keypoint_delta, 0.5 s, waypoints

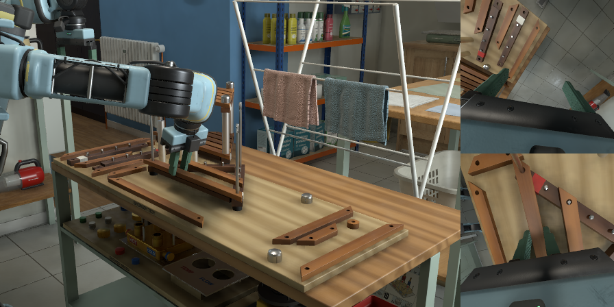R -137 450 1349, -21 95 22, 74 1 67, 25. L -470 237 1686, 0 100 1, -89 0 47, 110. Base. Camera 510, 0 29 96, 100 0 0

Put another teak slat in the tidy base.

R500501500492500493507500506 L500501500
